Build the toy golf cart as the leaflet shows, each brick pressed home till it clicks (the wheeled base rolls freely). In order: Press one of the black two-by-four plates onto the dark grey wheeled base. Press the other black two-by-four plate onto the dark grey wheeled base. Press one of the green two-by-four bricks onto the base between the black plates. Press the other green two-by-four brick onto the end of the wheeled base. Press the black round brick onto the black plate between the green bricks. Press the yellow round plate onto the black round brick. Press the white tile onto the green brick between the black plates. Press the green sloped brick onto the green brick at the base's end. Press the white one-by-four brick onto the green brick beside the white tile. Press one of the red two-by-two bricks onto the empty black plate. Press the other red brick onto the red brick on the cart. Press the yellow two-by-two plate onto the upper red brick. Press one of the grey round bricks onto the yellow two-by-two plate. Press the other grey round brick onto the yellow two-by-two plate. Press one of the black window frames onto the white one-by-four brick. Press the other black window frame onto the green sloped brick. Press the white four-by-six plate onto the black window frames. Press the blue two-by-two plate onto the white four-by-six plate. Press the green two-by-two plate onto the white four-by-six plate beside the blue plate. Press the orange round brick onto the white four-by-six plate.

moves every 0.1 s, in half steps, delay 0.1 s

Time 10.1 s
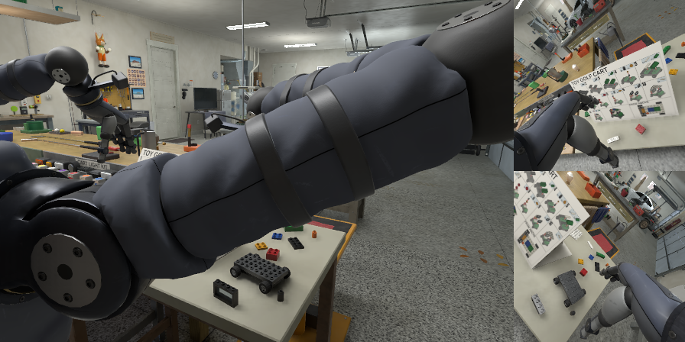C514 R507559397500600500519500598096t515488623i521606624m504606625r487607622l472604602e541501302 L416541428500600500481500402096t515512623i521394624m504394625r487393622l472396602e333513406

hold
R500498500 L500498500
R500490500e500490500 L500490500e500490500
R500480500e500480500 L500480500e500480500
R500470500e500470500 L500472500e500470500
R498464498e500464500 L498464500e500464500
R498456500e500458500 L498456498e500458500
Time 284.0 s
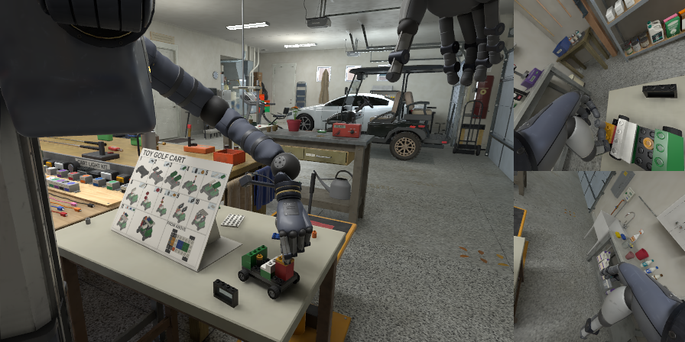C514 R556497347500600500592500540096t515488623i521606624m504606625r487607622l472604602e496438265 L519597401504600497496503600014t517474607i518435608m507455564r490458557l478458552e469518479

Li499499500m500500506r500501504l501502505
Lm500500505l500500503
Lm500501505r500500502l500500502
Lr500500502l500500502
Lr500500502
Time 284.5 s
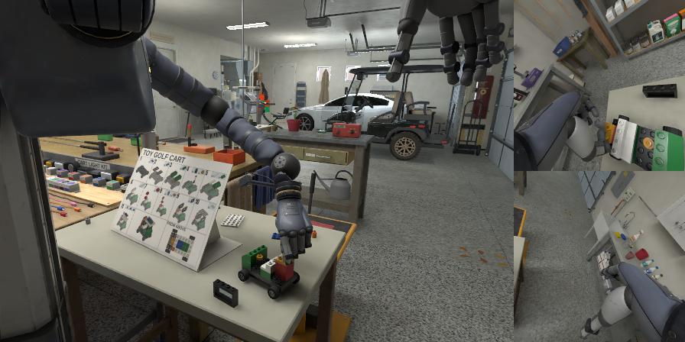C514 R556497347500600500592500540096t515488623i521606624m504606625r487607622l472604602e496438265 L519596401504600497496503600014t518474606i517433608m507457574r490460563l478460558e469518479

Lr500500502
L500494502r500500502
L498486502l501501501
L491474503501500496500
L479458506503500492500e496466532
L452450518507500485500
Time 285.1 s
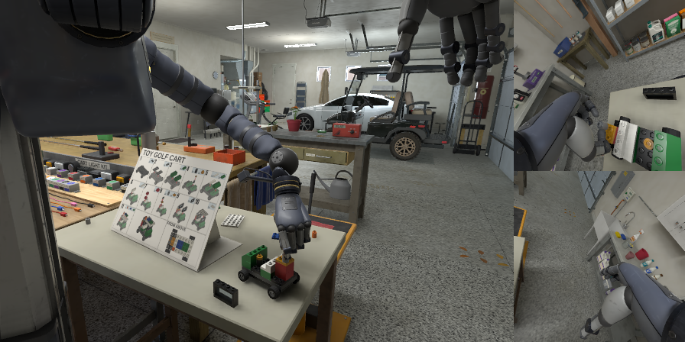C514 R556497347500600500592500540096t515488623i521606624m504606625r487607622l472604602e496438265 L518593401505600497496503600014t518474606i517433608m507457574r490460566l479461559e469516481

L418454528508500475500
L390464536509500469500
L374478537510500467500
L368492536509500469500
L370500536509498471500
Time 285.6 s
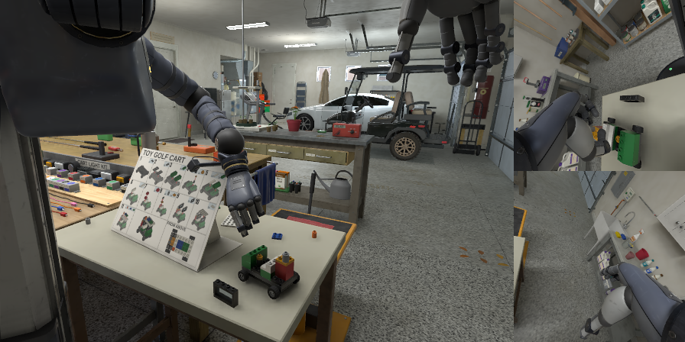C514 R556497347500600500592500540096t515488623i521606624m504606625r487607622l472604602e496438265 L492583410531595506495495600014t518474606i517433608m507457574r490460566l479461560e452510499

L372506536509498473500
L374512535508498475500
L374518535508496479500
L376522535509496483500
L382522534509496485500
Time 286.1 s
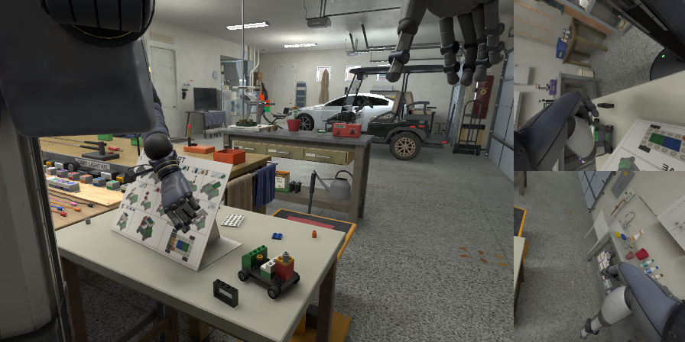C514 R555497347500600500592500540096t515488623i521606624m504606625r487607622l472604602e496438265 L458585420551585514490489599014t518474606i517433608m507457574r490460566l479461560e409513506

L389522531506496487500
L393522530504496489500
L391524530506496491500
L389524529505496493500
L385526533503494492500
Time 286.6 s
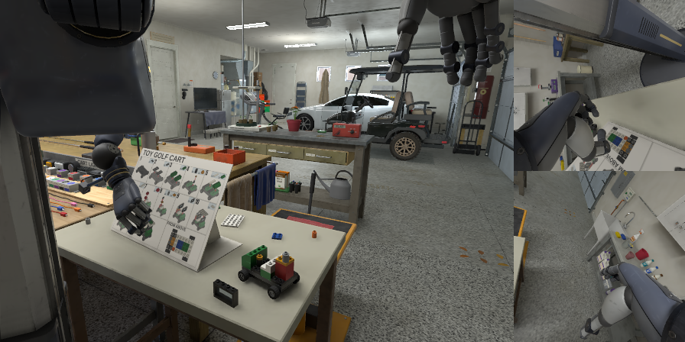C514 R555497347500600500592500540096t515488623i521606624m504606625r487607622l472604602e496438265 L427591429558579521484485598014t518474606i517433608m507457574r490460566l479461560e383501504

L380528534501492494500
L378528535501492496500e489500494
L378528537500492500500
L381528540499490504500
L381528540497488506500
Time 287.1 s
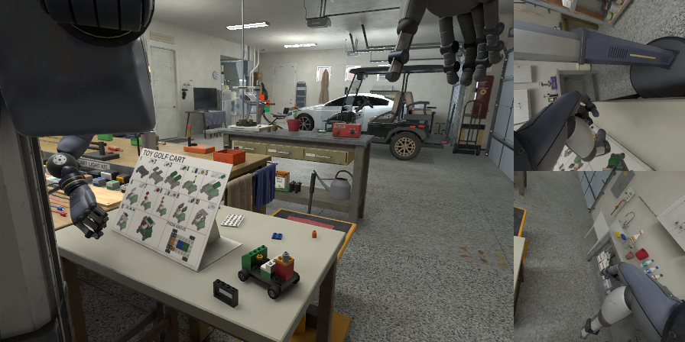C514 R555497347500600500592500540096t515488623i521606624m504606625r487607622l472604602e496438265 L394599439558577526477485596014t518474606i517433608m507457574r490460566l479461560e378498503

L385528545496486510500
L386528549494486513500
L388526558491482519500
L393522568486480524500
L412516584478474531500
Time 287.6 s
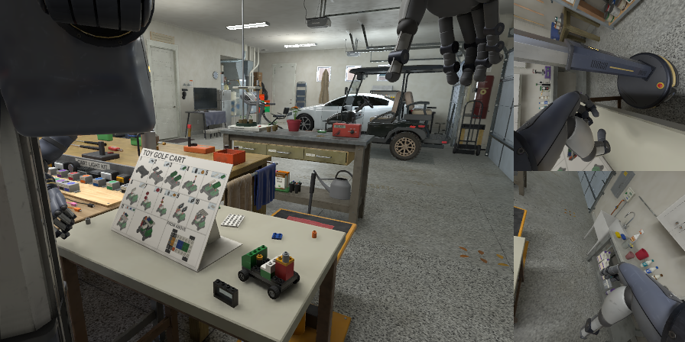C514 R555497347500600500592500540096t515488623i521606624m504606625r487607622l472604602e496438265 L361606453545585528465488593014t518474606i517433608m507457574r490460566l479461560e374502499

L433506604471468538500
L467496620467460539500
L502490628463454538500
L520494617469456529500
L522504595478460519500
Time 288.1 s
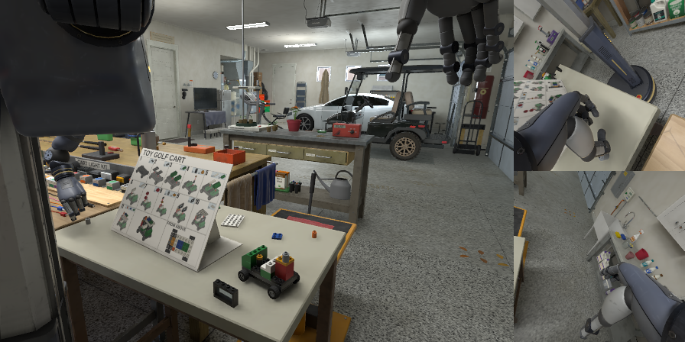C514 R555497347500600500592500540096t515488623i521606624m504606625r487607622l472604602e496438265 L350607483508599508438498578014t518474606i517433608m507457574r490460566l479461560e378496503

L516516562486468510500
L509524532493480505500
L504520511
L502508502
hold
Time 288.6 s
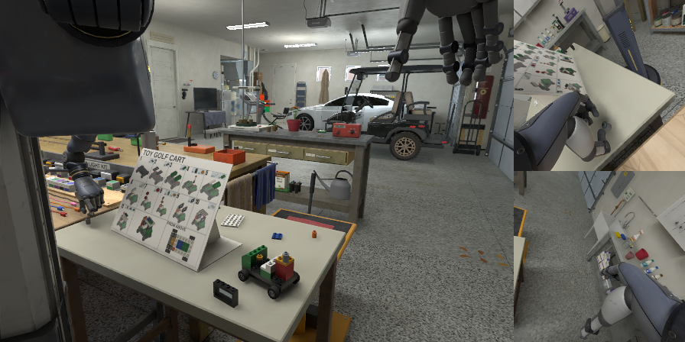C514 R555497347500600500592500540096t515488623i521606624m504606625r487607622l472604602e496438265 L352611495500600500424500565014t518474606i517433608m507457574r490460566l479461560e379500503

hold
L500502500
L498506498
L498512498
L500518498
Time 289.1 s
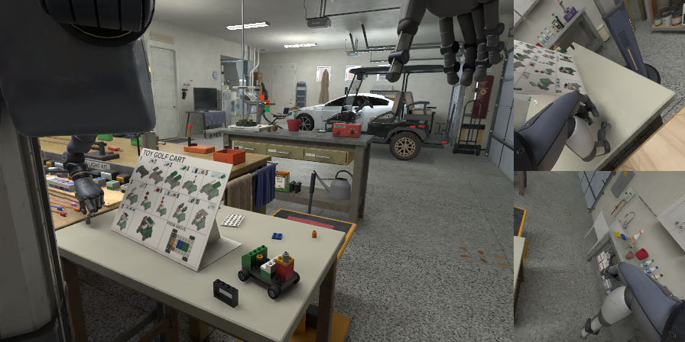C514 R555497347500600500592500540096t515488623i521606624m504606625r487607622l472604602e496438265 L352612494500600500424500565014t518474606i517433608m507457574r490460566l479461560e379500503

L502522498
L500520498
L500518498
L500510500
L500504500
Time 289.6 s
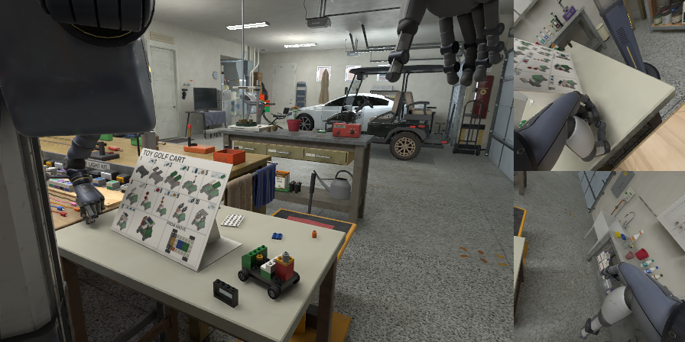C514 R555497347500600500592500540096t515488623i521606624m504606625r487607622l472604602e496438265 L352617494500600500424500565014t518474606i517433608m507457574r490460566l479461560e379506500

hold
hold
Lt500496500i500505500
Lt500495500
Li501505500
Li501506500
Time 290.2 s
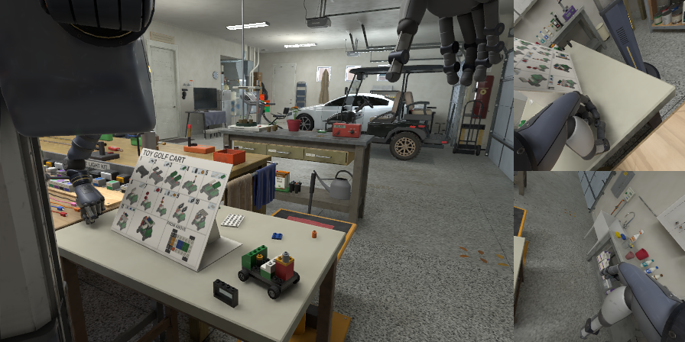C514 R555497347500600500592500540096t515488623i521606624m504606625r487607622l472604602e496438265 L352617494500600500424500565009t518470606i518437608m507457574r490460566l479461560e379506500

Lt500498500
Lt500498500i501506500
Lt500500499i500502498
Lt501496497i501505496m500500498r500499498l500499498
Lt501492496i501507495m500500497r500500497l501500497
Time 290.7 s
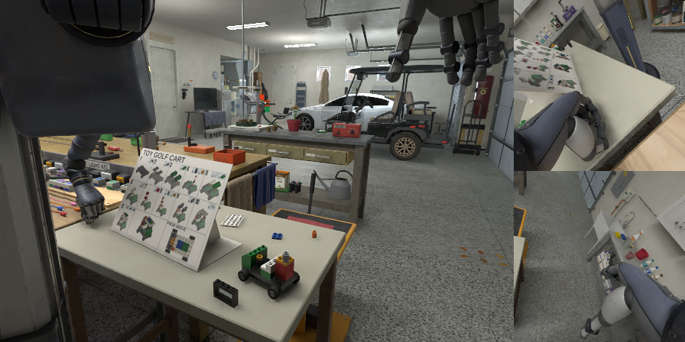C514 R555497347500600500592500540096t515488623i521606624m504606625r487607622l472604602e496438265 L352617494500600500424500565005t517469606i518442608m507457574r490460566l479461560e379506500

Li501508496m500500497r500500497l501500497
Lt500492496i502510495m500500497r500500497l501500497
Lm500500497r500500497
Lm500500497r500500497l500500498
Lt500495497i501508496m500500497r500500497l500500498
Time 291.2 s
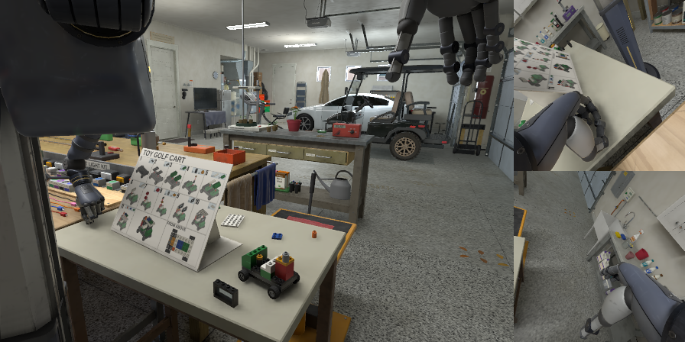C514 R555497347500600500592500540096t515488623i521606624m504606625r487607622l472604602e496438265 L352617494500600500424500565003t518467606i519441608m507457569r490460561l479461555e379506500

Lt499498499i500506498m500500497l500500498
L500498500m500500497r500499498l500499498
L500492498498498500500i501506497m500499498
L503486496496498499500m500499498r500499499l500499499
L511476484491498494500
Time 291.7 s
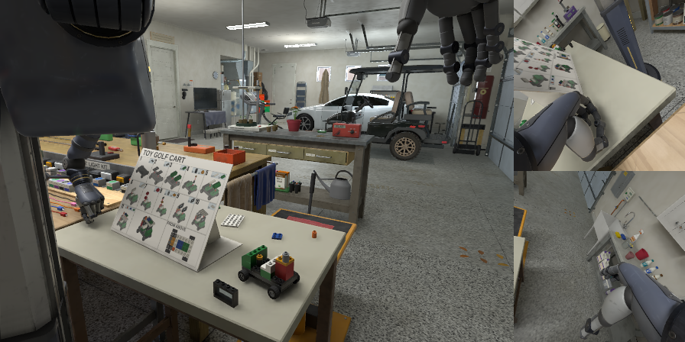C514 R555497347500600500592500540096t515488623i521606624m504606625r487607622l472604602e496438265 L352616494500600499423501564004t518467606i518441609m507456564r490459558l479460552e379506500

L524470466484496485500t500497498m500499499r499499499l500499499
L544476437477492472500i501507497
L562486411468490460500t500496498i501507496r500499499
L572492401469490456500t500495497i502508495r500498499
L578492402475488457500t500494497i502509495
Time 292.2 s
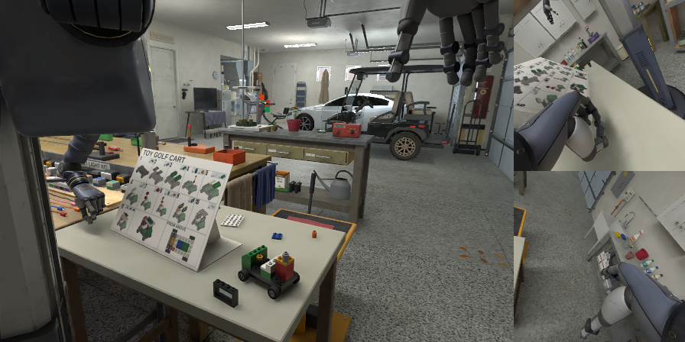C514 R556497347500600500592500540096t515488623i521606624m504606625r487607622l472604602e496438265 L363611480520596482423527558004t518467606i518441609m507455563r490458556l478459551e378507499

L587486408480488462500
L592480415487488471500
L601472424492488478500t500493496i501510494
L604466431495488485500i502511494e519484520
L609462436497490491500t500492496
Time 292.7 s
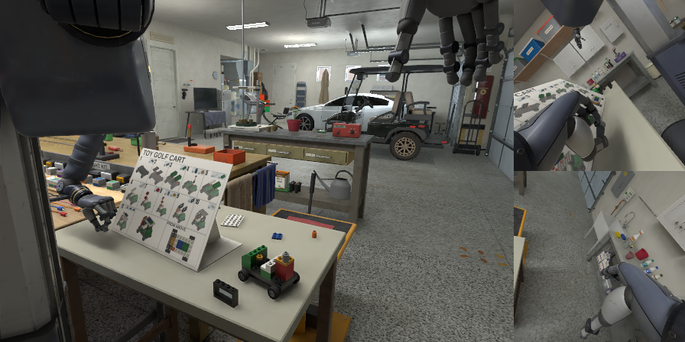C514 R555497347500600500592500540096t515488623i521606624m504606625r487607622l472604602e496438265 L391604454553580473431559541004t518467606i518441608m507455563r490457556l478458551e380512497

L610460440499492496500
L613458447500496500500
L615458449501498504500
L618458452503498507500
L620460454505500509500
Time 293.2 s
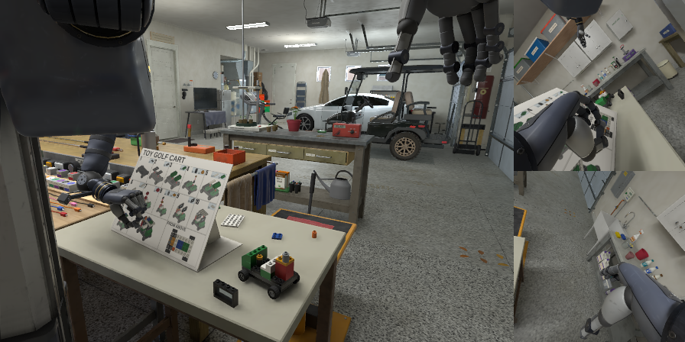C514 R555497347500600500592500540096t515488623i521606624m504606625r487607622l472604602e496438265 L422593438555580476429560538004t517467606i520441609m507455563r490457556l478458551e384504503

L619462456506502513500
L619466458505502515500
L612470461503504515500
L604472465503506515500
L595476468503506515500e540530501
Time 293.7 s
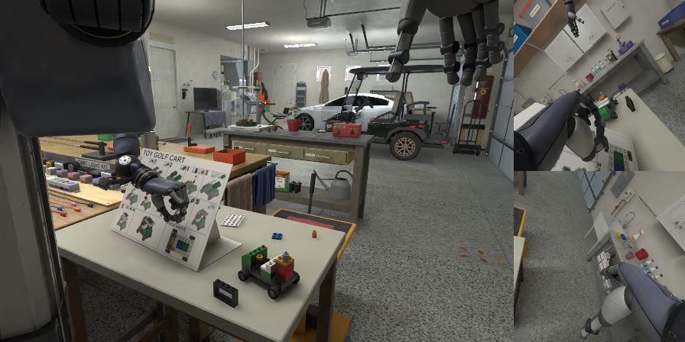C514 R555497347500600500592500540096t515488623i521606624m504606625r487607622l472604602e496438265 L454584427544587479423549542004t517467606i520441609m507455563r490457556l478458551e389504505

L588480471503506515500e558532504
L584482472503506515500e574530505
L586486472505508515500e594524506
L590490471505508517500e621516505
L597490470507510519500
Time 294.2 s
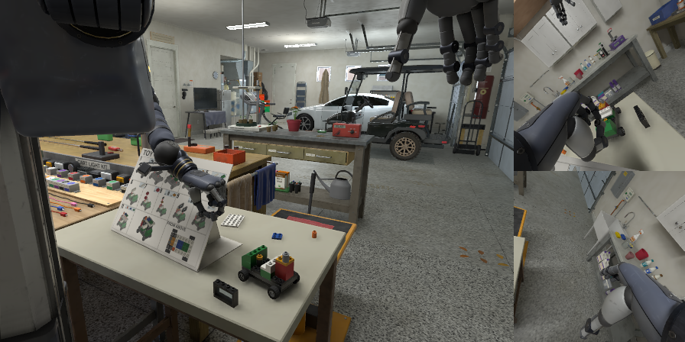C514 R555497347500600500592500540096t515488623i521606624m504606625r487607622l472604602e496438265 L478579419530593480421536549004t517467606i520441609m507455563r490457556l478458551e407512506

L609494466508512524500
L624500463508514526500
L629512462509516528500t502492496e698434449
L627524461511516528500e694412426
L601532469508514524500e650424419
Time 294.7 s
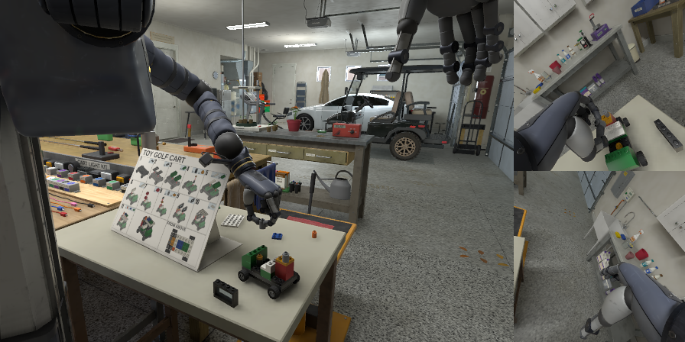C514 R556497347500600500592500540096t515488623i521606624m504606625r487607622l472604602e496438265 L509581410506599485422514562004t518467606i520442609m507455563r490457556l478458551e453505501

L567536479505510515500
L532532489503504509500
L511524498
L502516502498500502500
L500510502
